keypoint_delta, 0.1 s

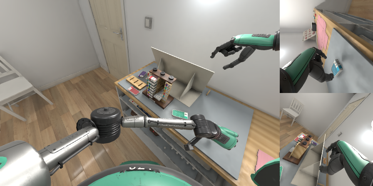R 345 202 374, -22 94 28, -60 -35 72, 35, tips 15 12 124, 15 81 125, 7 44 74, -10 40 66, -21 39 60. L 381 473 155, 51 70 50, -70 0 71, 40, tips 15 -9 124, 15 -84 125, 6 -44 74, -10 -40 66, -21 -39 59. Base. Head 0 45. Camera 543, 0 74 68, 100 0 0

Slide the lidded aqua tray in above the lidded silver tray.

R500500500503502497497498503t500500500i500500500m500500499r500500500l500500500 L500502501497501504504501497t500500500i500500500m500500499r500500500l501500499
